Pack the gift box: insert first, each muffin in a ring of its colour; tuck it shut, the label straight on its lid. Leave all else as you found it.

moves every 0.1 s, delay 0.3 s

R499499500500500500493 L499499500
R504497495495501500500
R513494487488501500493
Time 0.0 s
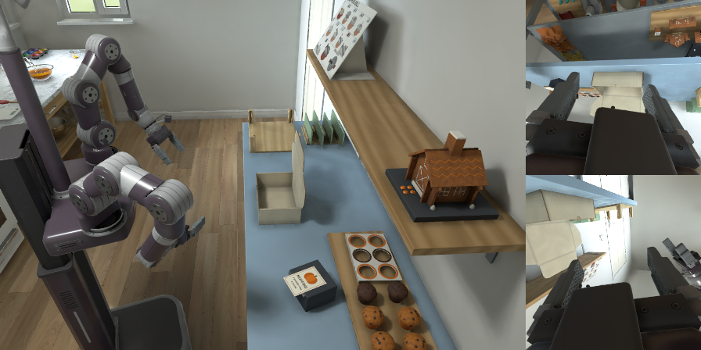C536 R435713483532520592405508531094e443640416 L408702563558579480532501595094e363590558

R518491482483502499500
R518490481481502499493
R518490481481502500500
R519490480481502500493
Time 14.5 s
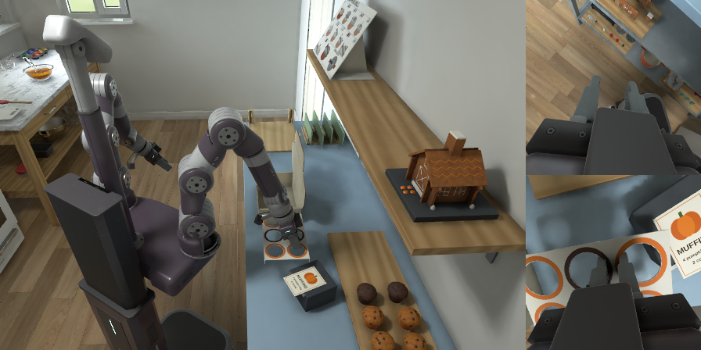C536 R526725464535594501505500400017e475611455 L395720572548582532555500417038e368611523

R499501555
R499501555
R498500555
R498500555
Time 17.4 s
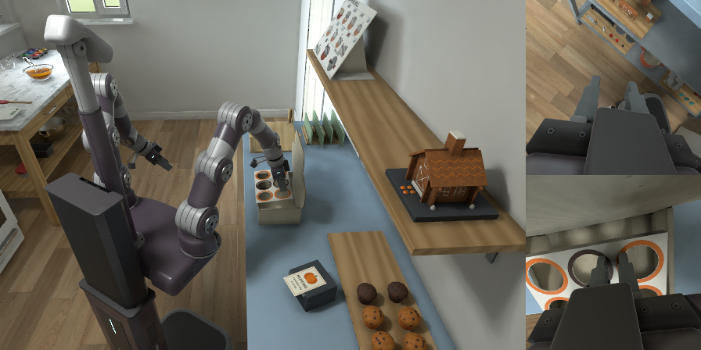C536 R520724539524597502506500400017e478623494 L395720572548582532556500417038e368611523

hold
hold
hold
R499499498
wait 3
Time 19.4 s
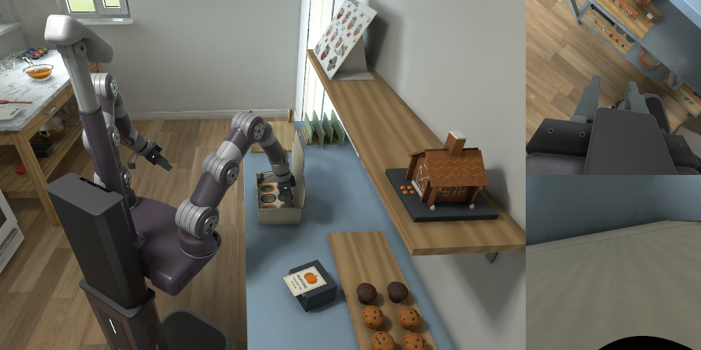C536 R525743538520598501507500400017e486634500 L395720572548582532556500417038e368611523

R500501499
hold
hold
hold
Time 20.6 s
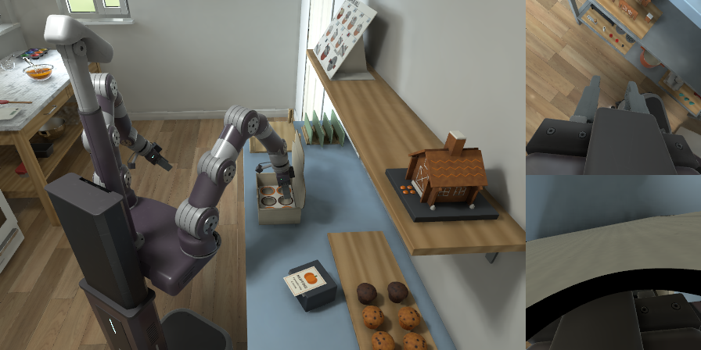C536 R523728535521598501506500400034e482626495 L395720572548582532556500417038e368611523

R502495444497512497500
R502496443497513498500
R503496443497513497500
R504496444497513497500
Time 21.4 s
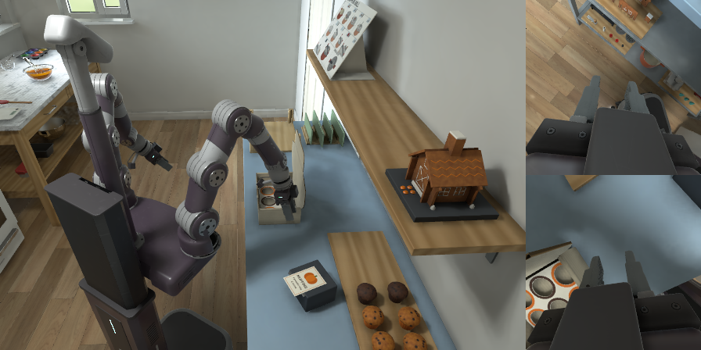C536 R525722492527595488471496404034e477613473 L395720572548582532555500417038e368611523

R522499451497512496500
R526499453497513496505
R529500454497513497500
R532501455497513497505
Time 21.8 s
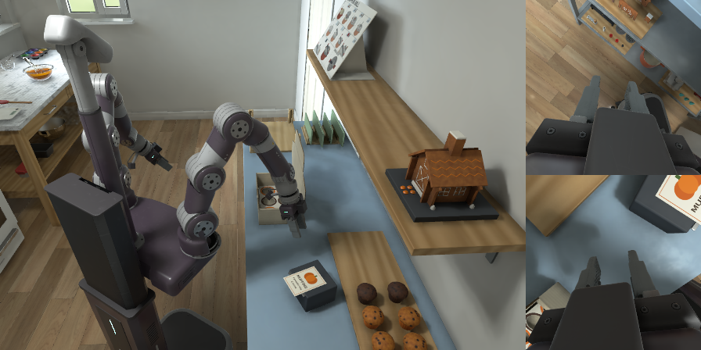C536 R532722470528594481455496411042e478611465 L395720572548582532555500417038e368611523

R534501456497513496500
R534501456497512496506
R534501456497512496500
R534501456498513496505
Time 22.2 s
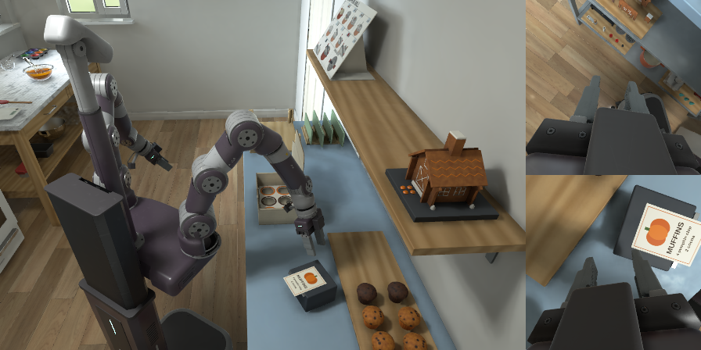C536 R545722451528592473438495421052e486614459 L395720572548582532555500417038e368611523

R535501457498512496500
R535501456497512496505
R534500456497512496500
R534501456497513496506
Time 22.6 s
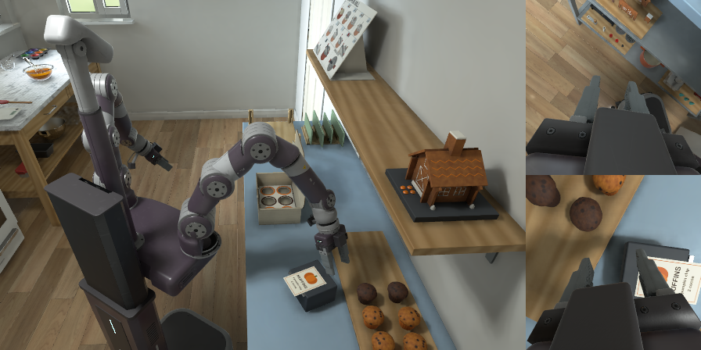C536 R562723431526590465423497436063e499622451 L395720572548582532555500417038e368611523

R534501457498513496500
R531501460498511496500
R519500474498507497500
R506499490
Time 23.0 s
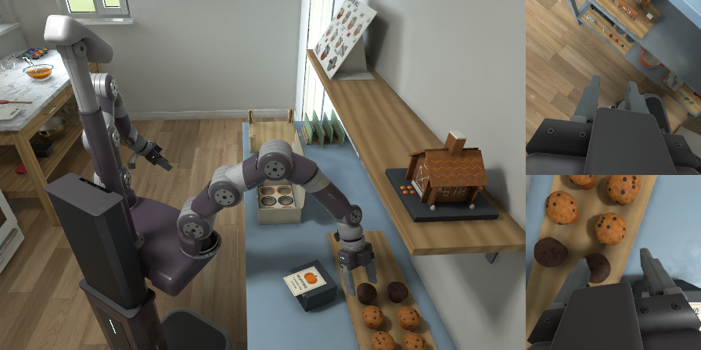C536 R575724415523588458414498449074e507629445 L395720572548582532555500417038e368611523

hold
hold
hold
hold
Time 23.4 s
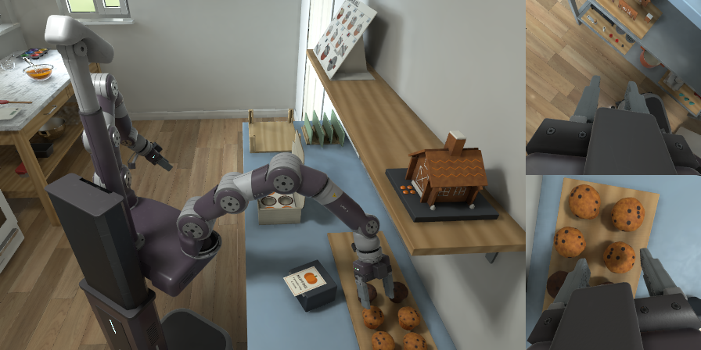C536 R582724406521586455410500457074e513636441 L395720572548582532556500417038e368611523

hold
R499499501
R499499501
hold
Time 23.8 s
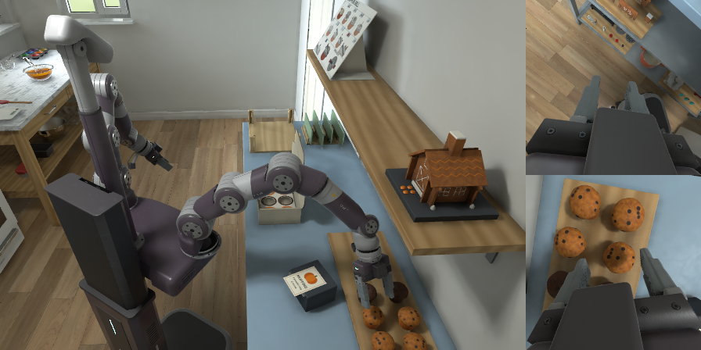C536 R582724406522586454410500457074e513636441 L395720572548582532555500417038e368611523

hold
R496513499
R493527498
R495530496
R498526494
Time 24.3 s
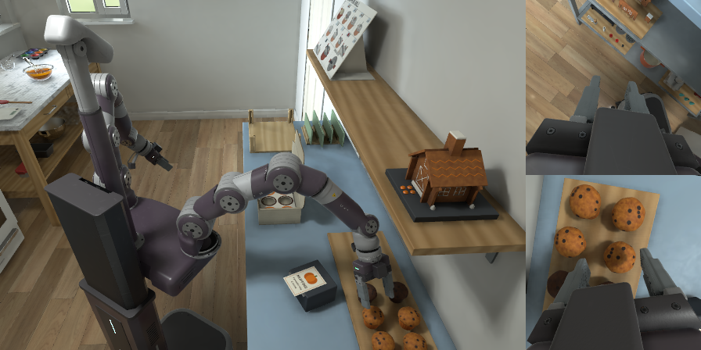C536 R582724406522586454410500457074e513636441 L395720572548582532556500417038e368611523

R500523493
R502519492500500500497
R502511495500500500496
R500504498
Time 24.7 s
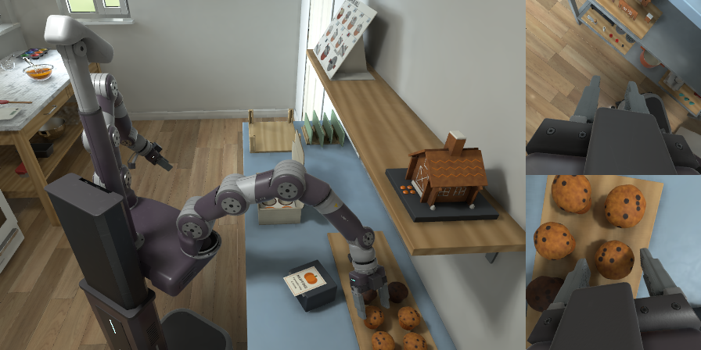C536 R580737404522586455410500457074e516642439 L395720572548582532556500417038e368611523

R499499500500499499497
hold
R499499500500500500497
hold
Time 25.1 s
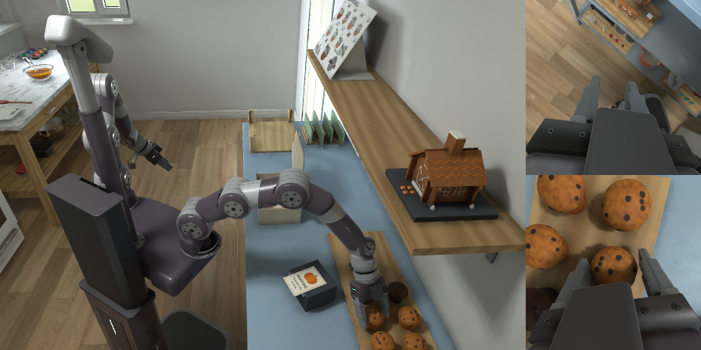C536 R581742402521586455410500457070e518646438 L395720572548582532556500417038e368611523

R499499499500500500497
hold
hold
R499498500500500500497
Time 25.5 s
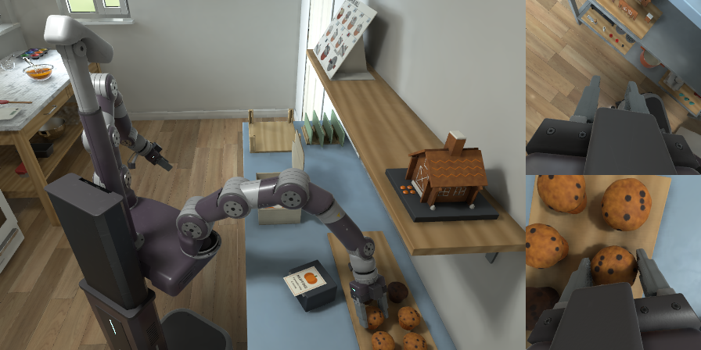C536 R581743402522586455410500457064e518646438 L395720572548582532556500417038e368611523

hold
hold
hold
hold
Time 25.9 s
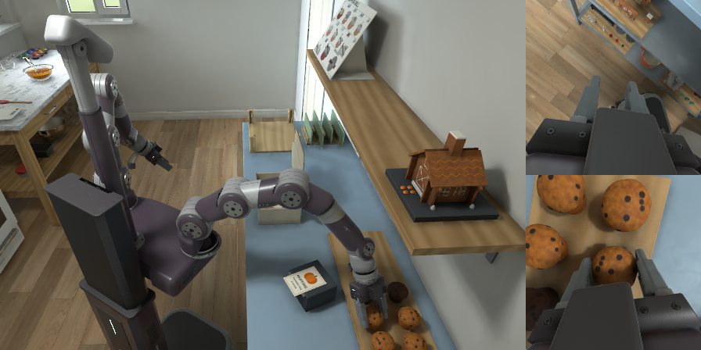C536 R581742402522586455410500456061e518646437 L395720572548582532556500417038e368611523

R498498501500500500497
R498498501500500500496
R498498501500500500509
R499498500500500500497
R499498500500500500509
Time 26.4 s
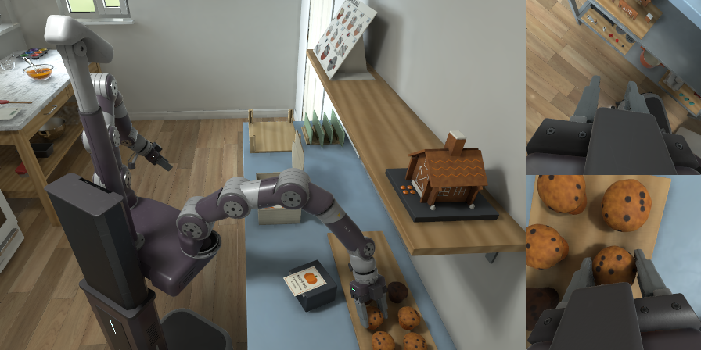C536 R581742402522587455410500457059e518646438 L395720572548582532556500417038e368611523

hold
R499499500500500499497
R499499500500500499509
hold
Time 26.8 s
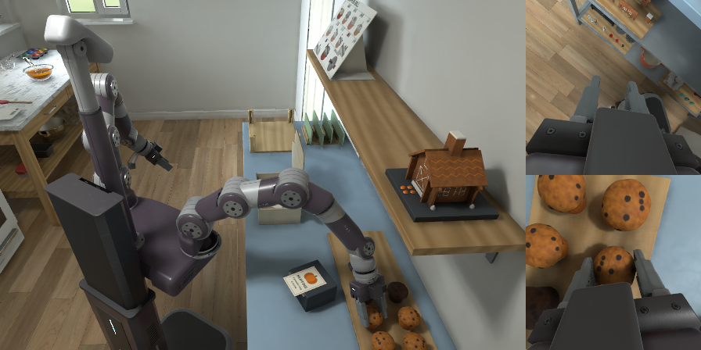C536 R581742402522587455410500456057e518646438 L395720572548582532556500417038e368611523

R499498500500500500497
R499498500500500500496
R498495500499500500509
R497480500499500500497
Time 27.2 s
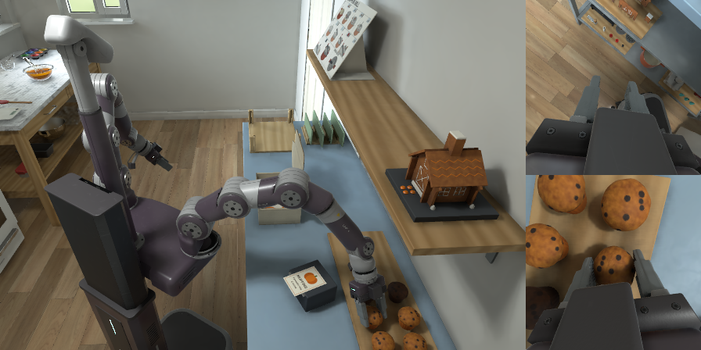C536 R581742402522586455410500457055e518646438 L395720572548582532556500417038e368611523

R495463501500500500509
R492457502
R490460506500500500497
R484471518500496500509
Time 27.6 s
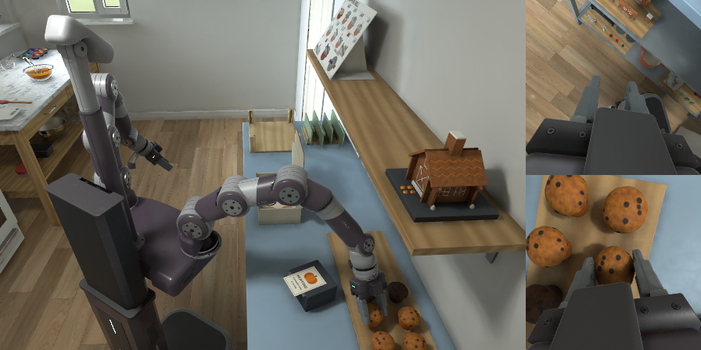C536 R581737402522586454410500456054e517644438 L395720572548582532556500417038e368611523

R475484531500492501500
R469492540500490501500
R466496544501490501500
R466498545501490501500
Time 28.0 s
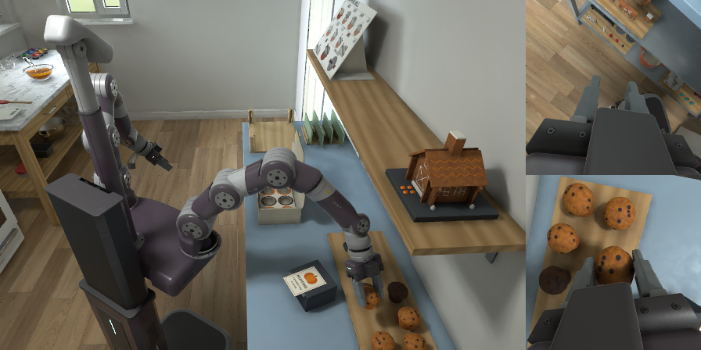C536 R575723408525586455412500453054e509632441 L395720572548582532556500417038e368611523

R466499545501490501500
R466499545501489500500
R466499545500489500500
R466499545500490501500
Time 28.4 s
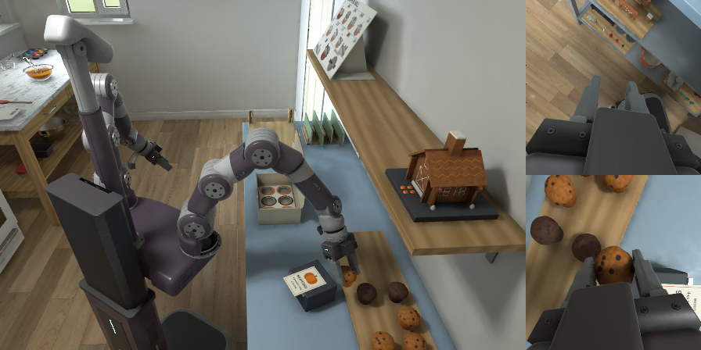C536 R562721426531586459420500440054e498622449 L395720572548582532556500417038e368611523

R466499545501490501500
R466499545501489501500
R467499545501489501500e479492515
R469500546501489501500e482494516
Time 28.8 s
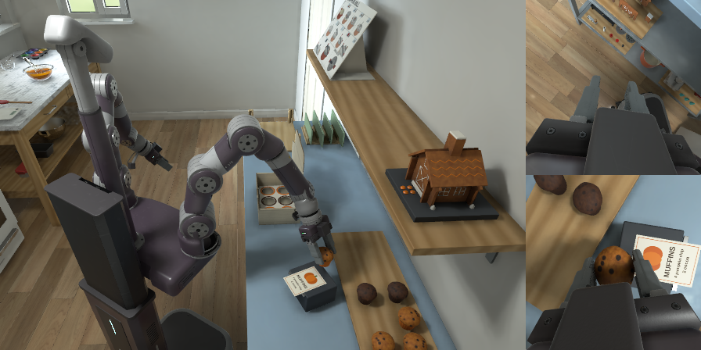C536 R548720445537586464431500428054e487617457 L395720572548582532556500417038e368611523

R472500547501489501500e484496517
R476500549501489501500e487499518
R480500550501490501500
R484501551500489501500
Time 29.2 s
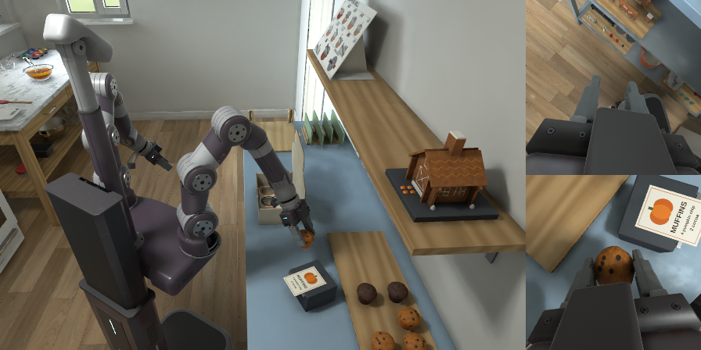C536 R534720465542586471443500418054e477613463 L395720572548582532556500417038e368610523

R487500553501489501500
R491500555501489501500
R494500556501489500500
R496501556501489500500
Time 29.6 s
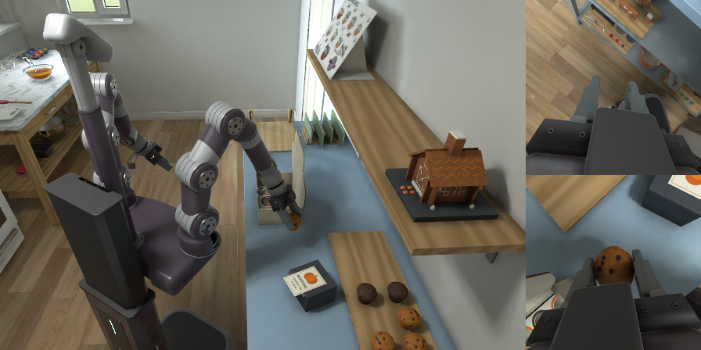C536 R526720489546586478458499409054e472614474 L395720572548582532556500417038e368610523

R497501556501489500500
R497501556501489500500
R497500557501489500500
R497500556501489500500
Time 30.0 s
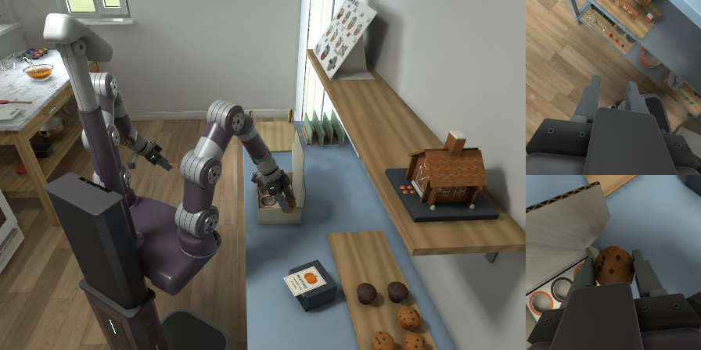C536 R524720513549586486473499404054e472618485 L395720572548582532556500417038e368610523

R497500557501488500500
R497500557501488500500
R496500556501489500500
R496500556501489500500
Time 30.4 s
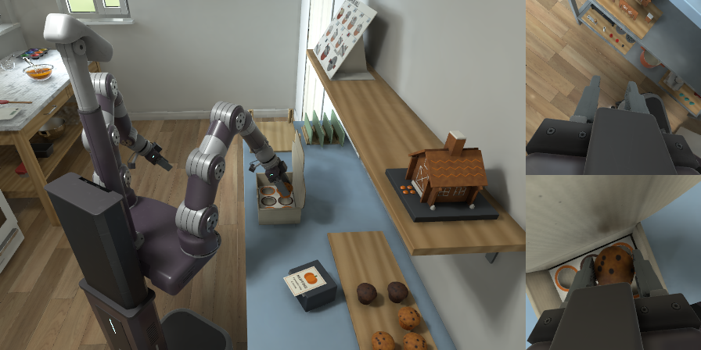C536 R524721534550586492486499401054e472622493 L395720572548582532556500417038e368610523

R497500553501489500500
R498499534501493500500
hold
R500499500501499500500
